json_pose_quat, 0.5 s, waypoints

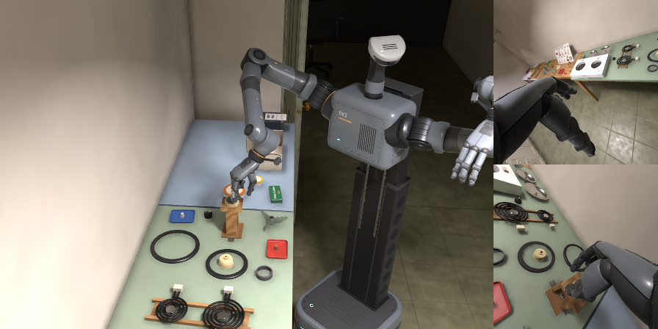R 536 -183 210, 0 0 -100, 95 -32 0, 14, tips 17 25 124, 25 68 125, 6 44 74, -13 40 67. L 339 502 547, 0 0 -100, -100 0 0, 96, tips 17 13 122, 29 -106 123, 6 -107 125, -18 -107 121. Camera 1549 922 1250, -58 -62 -52, -73 68 0
{"right": {"position": [0.536, -0.183, 0.210], "rotation": [0.001, -0.812, -0.583, 0.000], "gripper": 0.014, "thumb": [0.017, 0.025, 0.124], "index": [0.025, 0.068, 0.125], "middle": [0.006, 0.044, 0.074], "ring": [-0.013, 0.040, 0.067]}, "left": {"position": [0.339, 0.502, 0.547], "rotation": [0.000, -0.707, 0.707, 0.000], "gripper": 0.096, "thumb": [0.017, 0.013, 0.122], "index": [0.029, -0.106, 0.123], "middle": [0.006, -0.107, 0.125], "ring": [-0.018, -0.107, 0.121]}}

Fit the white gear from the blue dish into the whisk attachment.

{"right": {"position": [0.573, -0.299, 0.216], "rotation": [-0.002, -0.846, -0.533, -0.001], "index": [0.026, 0.068, 0.125], "ring": [-0.013, 0.040, 0.066]}, "left": {"position": [0.339, 0.503, 0.547], "rotation": [0.000, -0.708, 0.707, 0.000]}}
